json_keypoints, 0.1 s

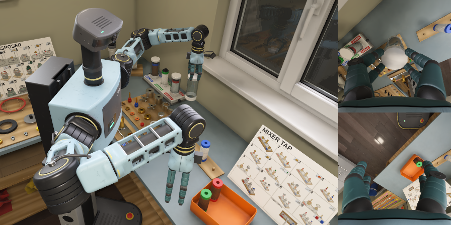R 401 -266 402, 0 0 -100, 0 100 0, 112, tips 19 -66 131, 19 66 131, -19 66 131, -19 -66 131. L 381 459 323, 1 0 -100, 21 -98 0, 41, tips 19 28 130, 19 -29 131, -19 -30 131, -19 29 131. Base. Camera 412 -782 1061, -9 77 -63, 98 17 8
{"right": {"points": [400.8, -266.1, 522.0, 400.5, -331.8, 402.0, 400.5, -200.1, 402.1], "thumb": [18.6, -65.8, 131.2], "index": [18.6, 65.7, 131.2], "middle": [-18.6, 65.7, 131.2], "ring": [-18.6, -65.7, 131.2]}, "left": {"points": [380.1, 459.0, 443.2, 387.9, 429.0, 323.4, 375.0, 488.6, 323.1], "thumb": [19.5, 27.9, 130.0], "index": [18.6, -29.2, 130.5], "middle": [-18.6, -29.7, 130.7], "ring": [-18.6, 28.7, 130.7]}, "base": [0.0, 0.0, 0.000]}

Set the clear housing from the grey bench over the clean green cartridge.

{"right": {"points": [400.8, -266.0, 521.9, 400.5, -331.9, 402.0, 400.6, -200.2, 401.9]}, "left": {"points": [325.1, 505.1, 443.9, 337.4, 485.5, 323.9, 313.1, 524.7, 323.9], "thumb": [18.8, 7.2, 123.3], "index": [18.6, 4.1, 117.5], "middle": [-18.6, 5.6, 116.5], "ring": [-18.6, -4.2, 117.5]}, "base": [0.0, -0.1, 0.000]}
